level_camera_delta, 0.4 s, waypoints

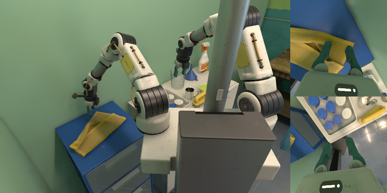R 162 515 915, -9 98 19, 91 1 41, 36. L -358 677 827, -21 98 5, 22 0 98, 36. Camera 748, -4 59 81, 100 6 0

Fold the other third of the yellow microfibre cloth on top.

R500500500500500500500 L502552528499497499500
